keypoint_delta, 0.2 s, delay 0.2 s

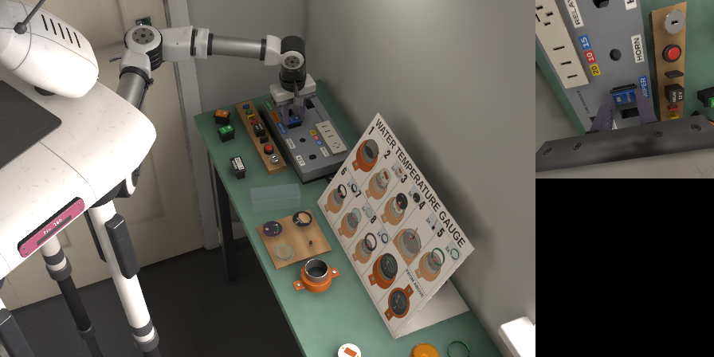R 24 1441 1458, 1 100 0, -93 0 -37, 33. Base. Camera 1514, -2 76 65, 100 3 0

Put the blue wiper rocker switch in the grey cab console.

R501507500490500497509500504 B500500500
